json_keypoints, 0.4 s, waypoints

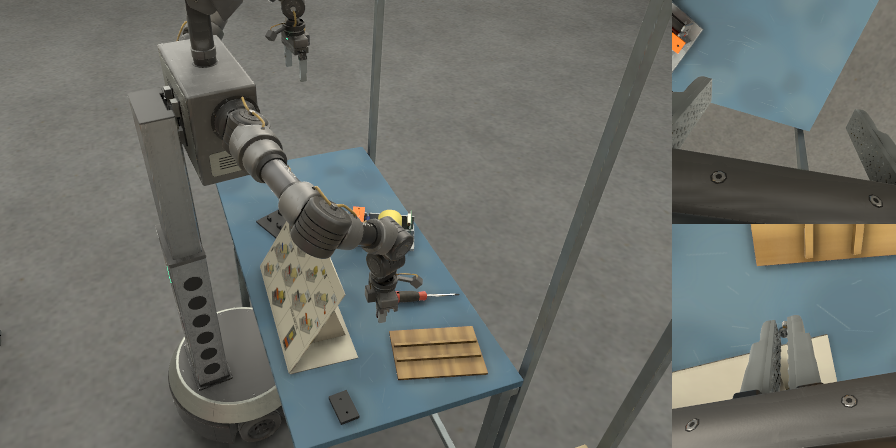R 293 -594 955, 0 0 -100, -21 -98 0, 8. L 361 140 1333, 0 0 -100, 0 100 0, 110. Base. Camera -248 -1452 2124, 33 69 -64, 91 -42 0
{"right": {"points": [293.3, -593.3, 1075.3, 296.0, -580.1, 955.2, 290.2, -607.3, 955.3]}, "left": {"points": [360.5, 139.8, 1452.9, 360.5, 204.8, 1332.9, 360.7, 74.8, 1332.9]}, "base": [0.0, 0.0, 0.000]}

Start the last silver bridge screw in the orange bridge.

{"right": {"points": [347.8, -501.8, 1086.7, 342.8, -492.7, 966.7, 351.6, -510.7, 966.6]}, "left": {"points": [361.0, 139.8, 1452.7, 361.0, 204.7, 1332.7, 361.2, 74.7, 1332.8]}}
